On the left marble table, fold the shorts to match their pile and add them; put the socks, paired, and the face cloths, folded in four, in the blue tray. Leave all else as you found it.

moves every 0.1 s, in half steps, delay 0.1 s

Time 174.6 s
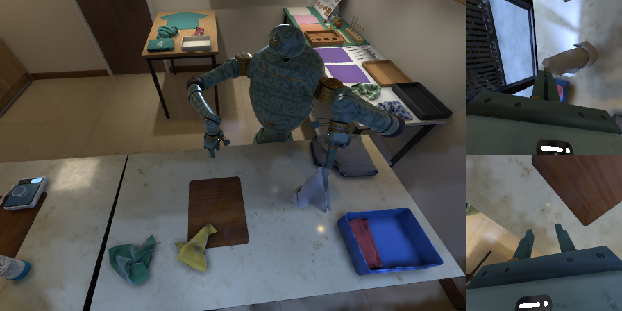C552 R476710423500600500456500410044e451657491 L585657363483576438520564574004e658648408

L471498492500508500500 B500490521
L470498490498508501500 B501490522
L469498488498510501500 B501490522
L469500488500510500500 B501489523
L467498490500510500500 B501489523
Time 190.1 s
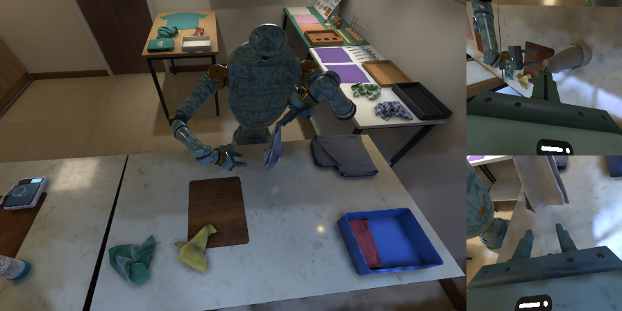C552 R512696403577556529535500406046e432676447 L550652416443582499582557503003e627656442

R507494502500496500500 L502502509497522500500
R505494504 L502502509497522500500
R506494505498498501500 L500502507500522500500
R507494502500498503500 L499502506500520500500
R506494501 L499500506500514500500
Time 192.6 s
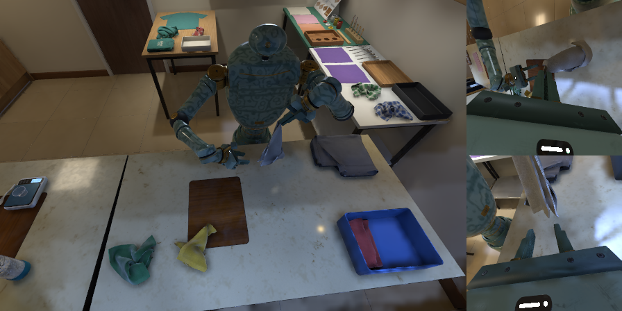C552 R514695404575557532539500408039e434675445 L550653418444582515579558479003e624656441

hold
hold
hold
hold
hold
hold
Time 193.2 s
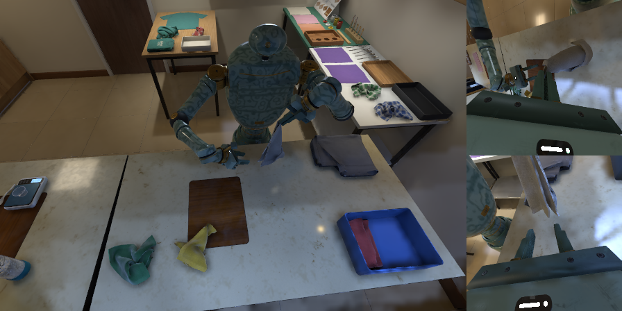C552 R514695404575557532539500408039e434675445 L550653418444582515579558479003e624656441

hold
hold
hold
hold
hold
hold
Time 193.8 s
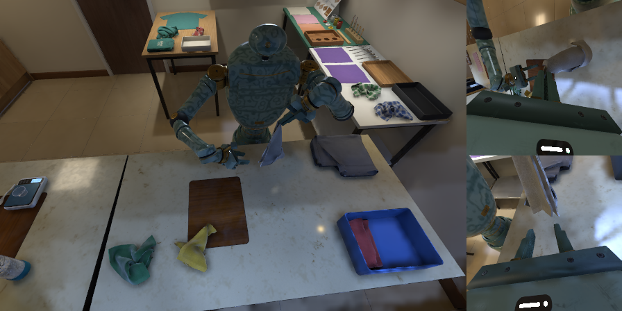C552 R514695404575557532539500408039e434675445 L550653418444582515579558479003e624656441

hold
hold
hold
R508502504
R519508508
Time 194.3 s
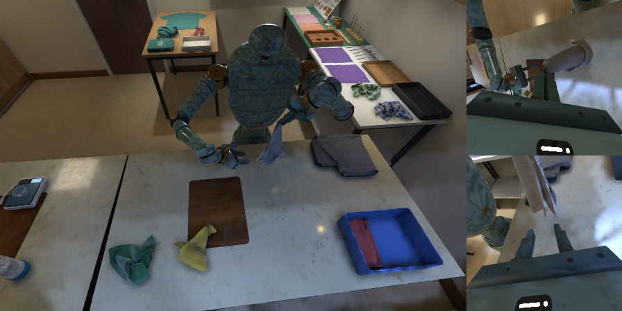C552 R514695404575557532539500408039e434675445 L550653418444582515579558479003e624656441

R532512513
R541514514
R545518516e515510494
R542518516
R534512515
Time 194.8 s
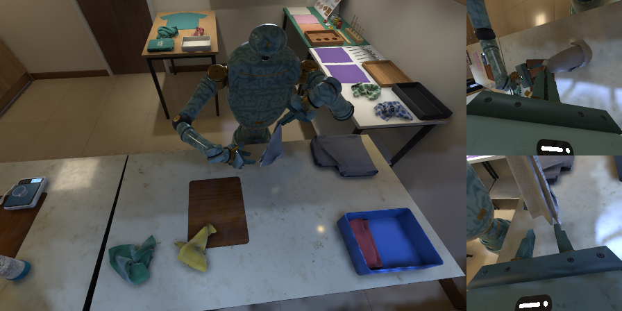C552 R524699407575557532539501408039e438678444 L550653418444582515579558479003e624656441

R524510512
R512504506
R504500502
R501498502
hold
R501500502
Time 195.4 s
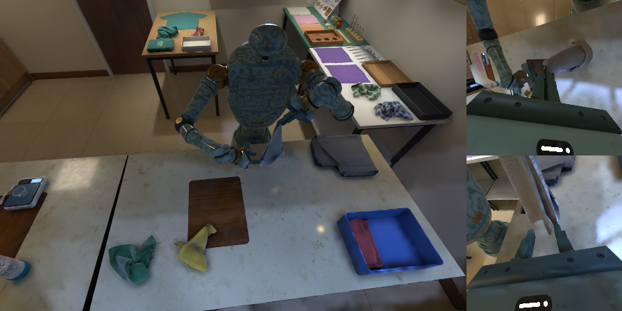C552 R528701409575557532539500408039e439679443 L550653418444582515579558479003e624656441

R505504504
R513508508
R516510511
R516510511
R514510509
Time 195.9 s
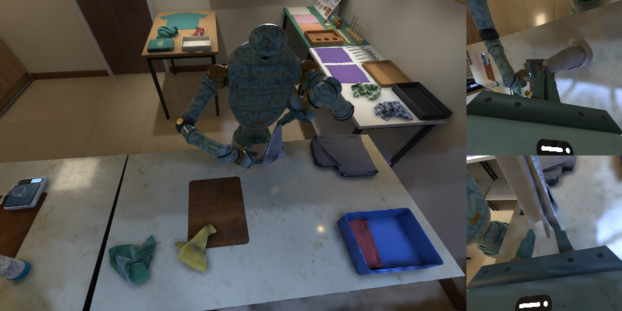C552 R531703410575557532539500408039e440680443 L550653418444582515579558479003e624656441

R515510506
R509506506
R504500502500500500485
R500498497
R504498495500500500487
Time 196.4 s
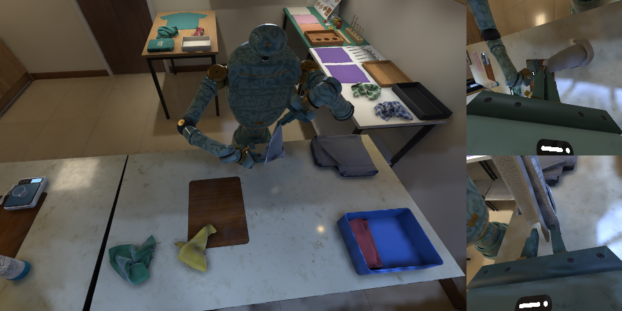C552 R533704411575557532539501408024e442682443 L550653418444582515579558479003e624656441

R504498492
R504498492498500501495
R502500496497500500495
R500500497
R500500497500500500500
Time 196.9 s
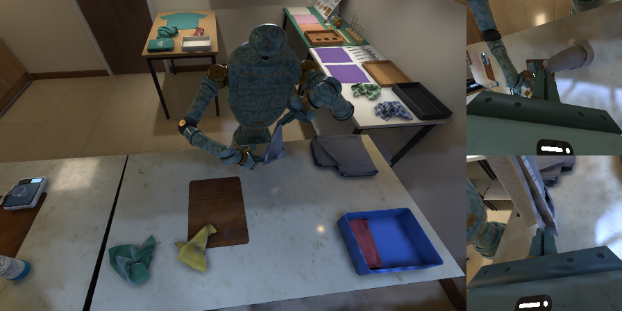C552 R534705409575557532539500408004e443682442 L550653418444582515579558479003e624656441

R502498499
hold
hold
hold
hold
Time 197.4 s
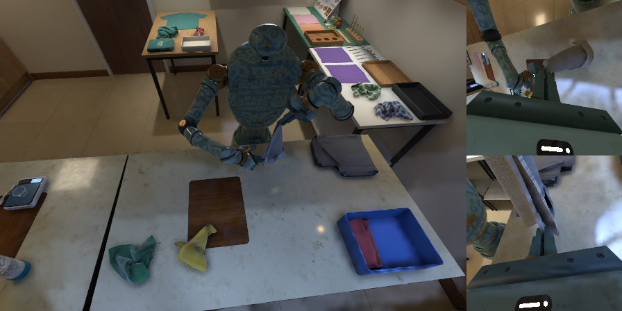C552 R534704409575558532539500408004e443682442 L550653418444582515579558479003e624656441

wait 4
R498498501 L503498500500496500500
R497496500498502501500 L506500501499492498500
R497494500497502502500 L510500500499488498500
R496492498496502505500 L513500500500482497500
R495490496496504505500 L516502498500478497500
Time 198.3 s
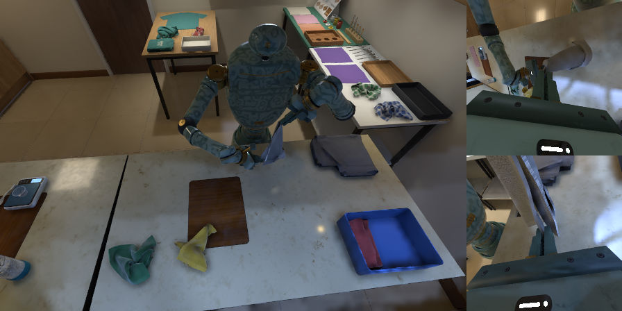C552 R534704408574559530538499408004e443681442 L552653418444583509582556487003e627656442

R495488496496504505500 L518502497500476497500e518504507
R495488496495504506500 L518502497502476496500e519504508
R496490495495504506500 L518502497501474494500e520498510
R498488497495504504500 L518502497501474494500
R498486497495504504500 L518502497502474496500
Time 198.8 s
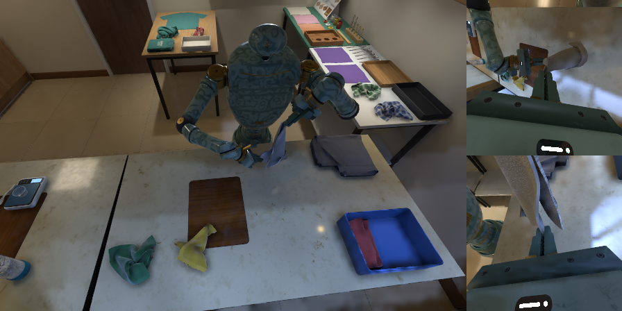C552 R532701407572564525535497406004e441677442 L557654417447585497584553507003e632656445

R498486494495504506500 L519502496500474497500
R498486494495504506500 L521502494500474497500
R499486496496504505500 L519502496502474496500
R499486496496506505500 L516504495502476496500
R498486494495506506500 L518504494499476496500
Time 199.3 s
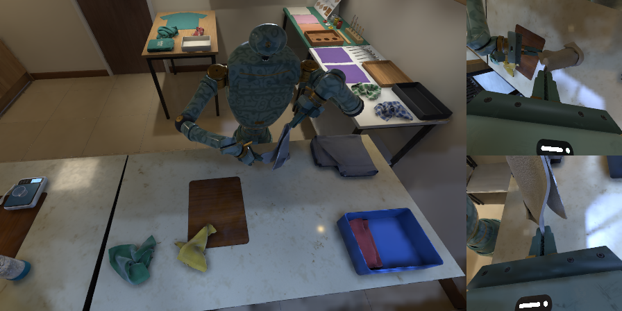C552 R532697405570569519531496405004e441674441 L562655415451586486582551527003e638655447

R498484494494504505500 L518502494500474497500
R499482496495504504500 L519502496502474496500
R498484494496504505500 L520502493502474496500
R500484493495504506500 L518504494501474494500
R500484493495504506500 L518502494500474497500
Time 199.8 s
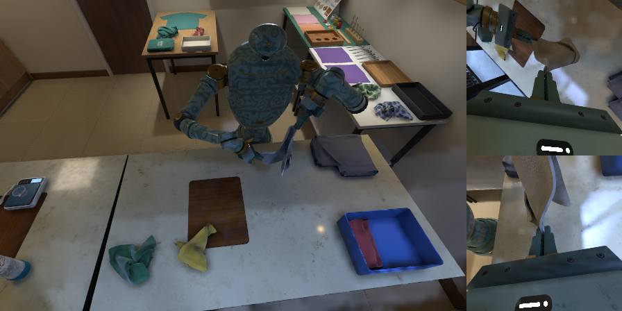C552 R532693403567573513527493404003e441670440 L567657413459588476575547546003e642651450

R501482494493506508500 L518502494500474497500
R500482493491506512500 L520502493503476498500
R500482493490506513500 L521502492503476498500
R500482493490508513500 L521504492503474498500e505492504
R501480492491508512500 L518504491503474498500
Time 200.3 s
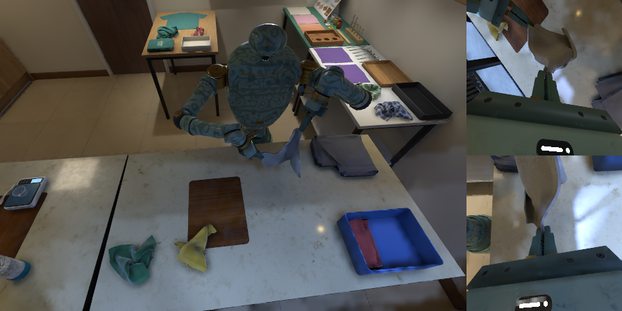C552 R532689401560580504523488403003e442664438 L572658411468589469563545563003e645649452

R503480490491508512500 L519502488503474498500
R503478490490508513500 L520502487503474498500
R503478490490506513500 L519504488503474498500
R503478490490506513500 L518502487503474498500
R503478490490508513500 L519502486503474498500
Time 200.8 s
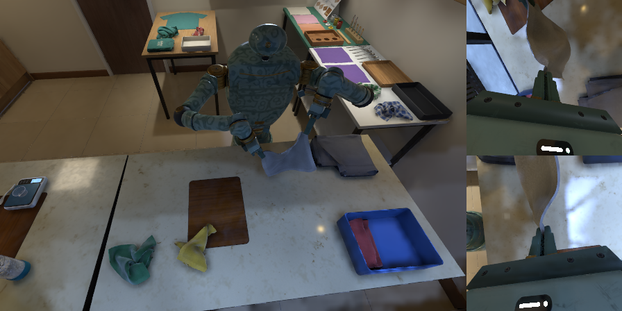C552 R532684399551586494518483403003e444659436 L577659407476591465549542576003e646646453

R503476490490508513500 L519504486503476498500
R504474489491508514500 L519504486503474498500
R504476489492508513500 L518504484503474498500
R504476489491508512500 L518504484503474498500
R503476488491508514500 L516504485504474499500
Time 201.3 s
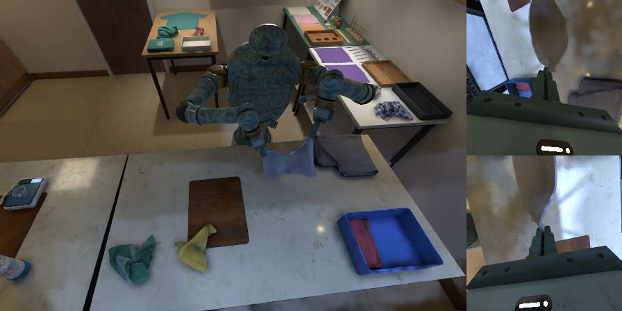C552 R533678395538591483514476404003e450648433 L582660402488593464529538588003e645641453

R503474488490508517500 L515504484503474500500
R505472486492508519500 L516506481504476499500
R504472485493510520500 L516508481504476499500
R502472483494510522500 L514508479504474499500
R505470484492510523500 L514508479504474499500
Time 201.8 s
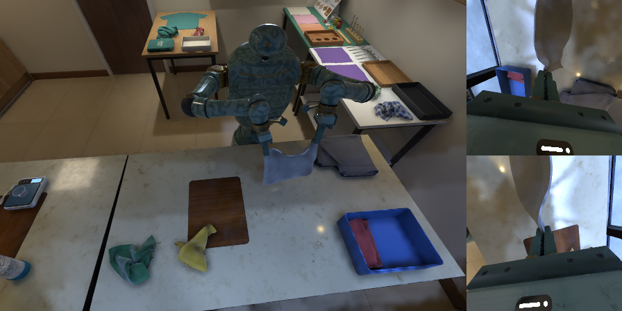C552 R534671391520595474510472405003e459637431 L586662397497594466508534594003e643638452

R505472484493508520500 L513506478504478499500
R506474485494508519500 L510506480503480500500
R503480488495506514500 L508506484503484500500
R502484493497504510500 L507504490502488499500
R500490497 L502500496500494500500
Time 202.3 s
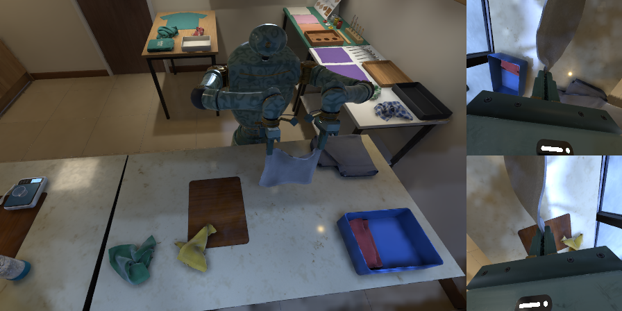C552 R536665387505595470509469405003e468629431 L589664392502595469493531595003e641637451

R500494500498502501500 L500498500
hold
hold
hold
hold
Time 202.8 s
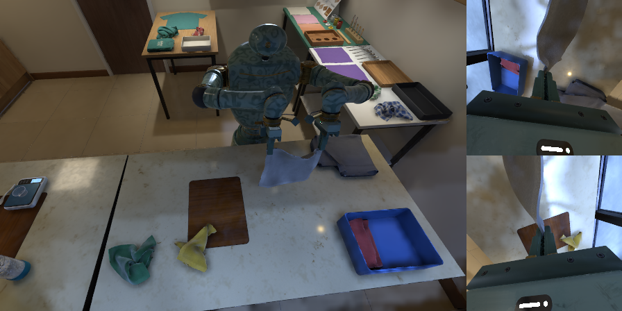C552 R536664387503595469508469405003e470628432 L589664392503595469492531595003e641637451

hold
hold
hold
hold
hold
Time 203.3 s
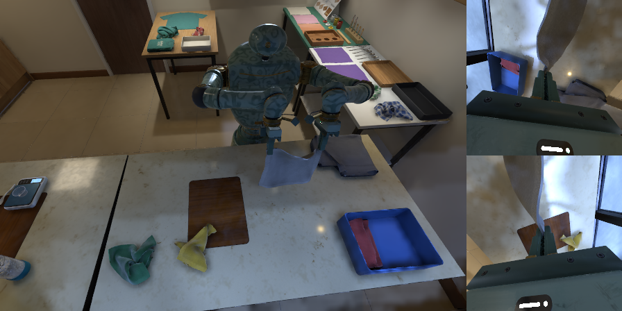C552 R536665387503595469508469405003e470628432 L589664392503595469492531595003e641637451

hold
hold
hold
hold
hold
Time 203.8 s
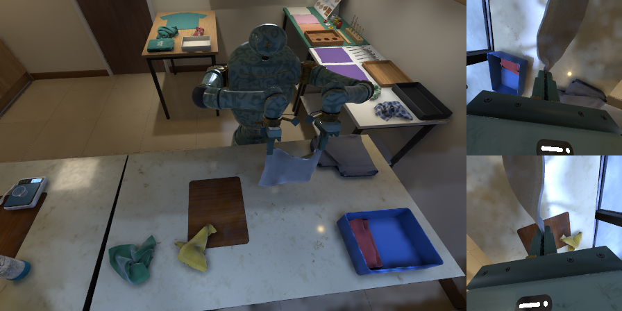C552 R536665387503595469508469405003e470628432 L589664392503595469492531595003e641637451

hold
hold
hold
hold
hold
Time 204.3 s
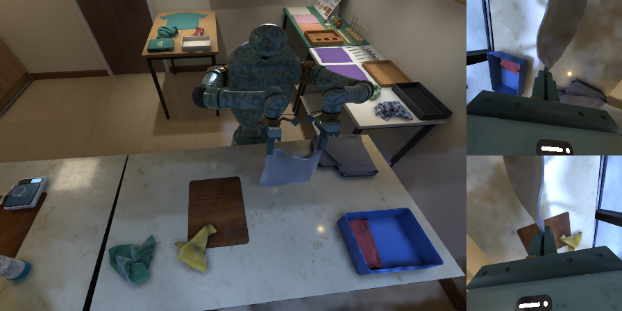C552 R536665387503595469508469405003e470628432 L589664392503595469492531595003e641637451

hold
hold
hold
hold
hold
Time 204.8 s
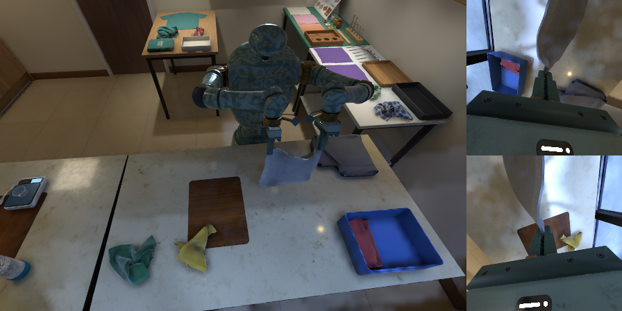C552 R536665387503595469508469405003e470628432 L589664392503595469492531595003e641637451

hold
hold
hold
hold
hold
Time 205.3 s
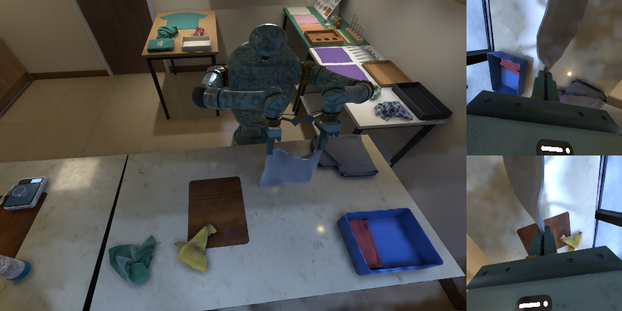C552 R536665387503595469508469405003e470628432 L589664392503595469492531595003e641637451

hold
hold
hold
R500504487498500501500 L503504488
R500508470497500500500 L507508472497498500500
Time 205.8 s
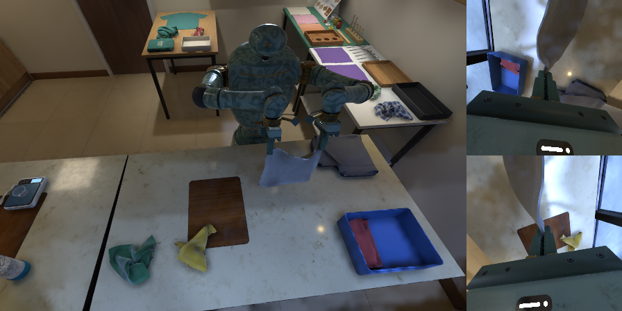C552 R536665386503595469508469405003e470629431 L589665391503595469492531595003e640637451

R503514453494500499500 L511514454494498499500
R501516442493500500500 L514516442493498500500e484534485
R502522439492500499500 L515522439493500500500
R502526439492500499500 L515526439492500499500
R502528446490500497500 L512528446489500498500
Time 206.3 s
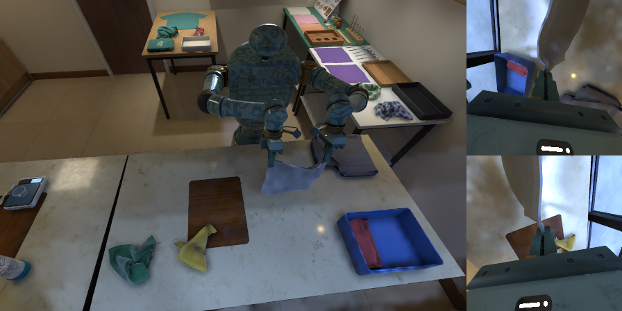C552 R536670371503593464508464407003e476635429 L593670376503593465492536593003e635645446

R503530453489498498500 L508530454489500498500
R502534463490500500500 L505532464490500500500
R503536470493500500500 L503536470493500500500
R505538476494500499500 L502540476494500499500
R502540483 L501540482494498499500
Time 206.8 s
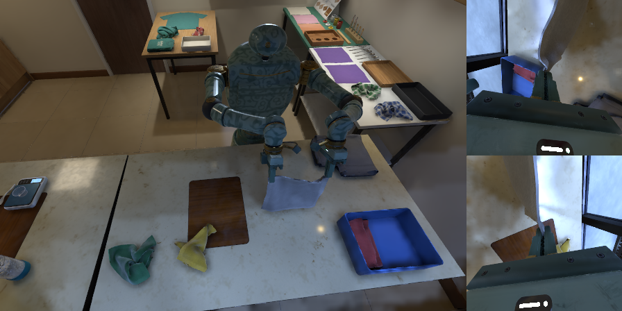C552 R536679362503591459508458409003e479641428 L594679367503591459492541591003e633651445

R500538493496500498500 L500536493
R499534506 L499532506
R497528520500500500500 L497528520
R497526532 L497528532
R495524544 L498526544503500500500
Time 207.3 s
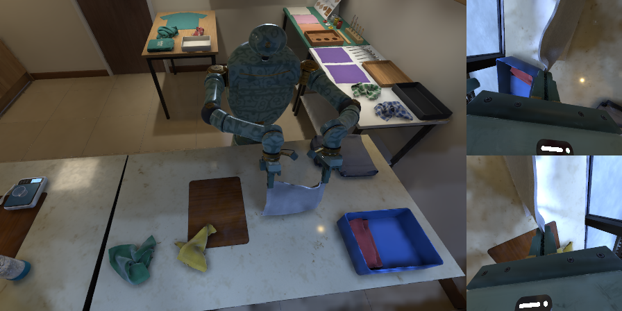C552 R536689363504590457508457410003e476648427 L594689368504590457491543590003e636658446

R494524552503500500500e467500502 L495524551
R495524556 L493522555503500500500
R495522556503500500500 L495524556503500500500
R495524554503500500500 L495526554
R494526549504500499500 L496526548504500502500
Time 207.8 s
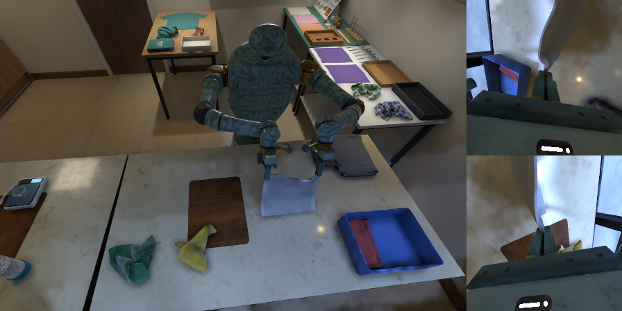C552 R535695376503591458508458410003e469648428 L593695381504591459492542591003e642661451

R495528546506498501500 L496528545506500501500
R495528544506500501500 L496528545506500501500
R497528542506500501500 L495528544506500501500
R495526544506500501500 L495528544506500501500
R495526544506500501500 L495528544506500501500
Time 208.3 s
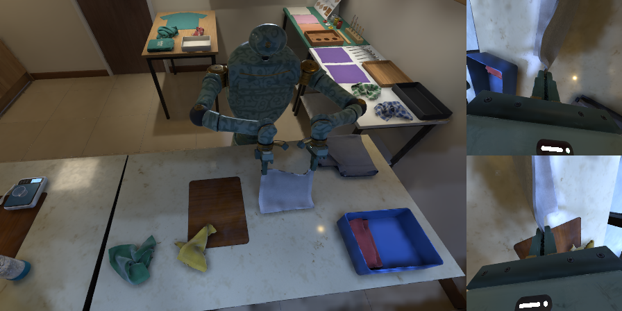C552 R534704389503593463508463408003e463651429 L591704394503593463492537592003e648664456

R495528544506500501500 L497528542506500501500
R497528542506500501500 L497528542506500501500
R497528542506500501500 L496528541507498500500
R494526539506500501500 L496526538
R495524534504500499500 L496524535506500501500
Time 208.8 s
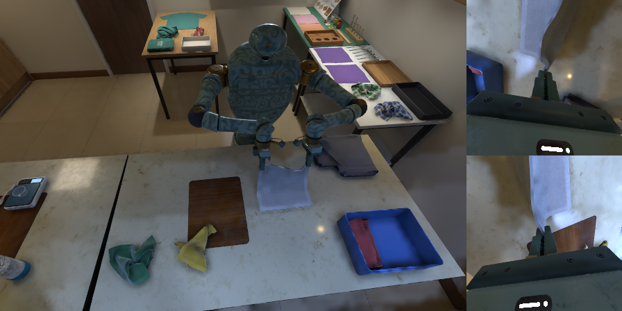C552 R533711400503594467509467406003e461654429 L591711405503594467491533594003e651667459

R498518527504500499500 L496520528
R498514521 L497514520503500500500
R498506511503500500500 L500506510
hold
R501498502
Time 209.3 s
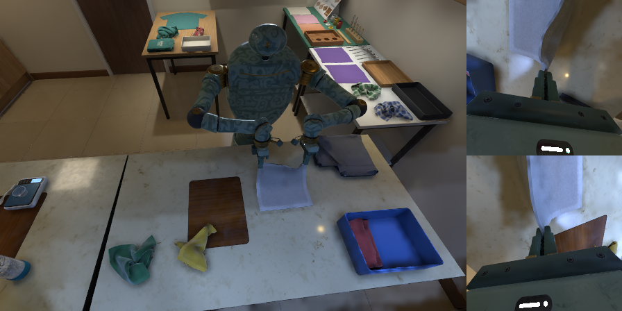C552 R533715404503595469508469405003e460655430 L590714409503595469491531595003e652668460

hold
hold
hold
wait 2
B501500500
B504500500
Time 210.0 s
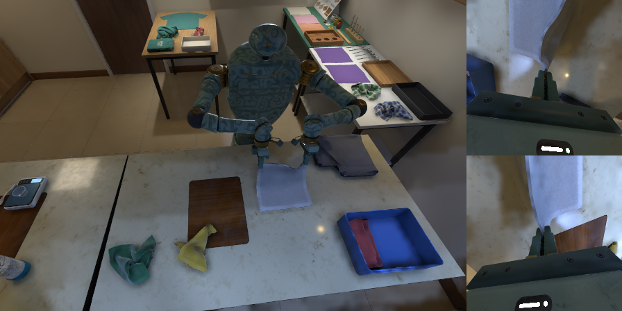C552 R533715404503595469508469405003e460655429 L590714409503595469492531595003e652668460

B509500500
B513500500
B516500500
B519500500
B520500500
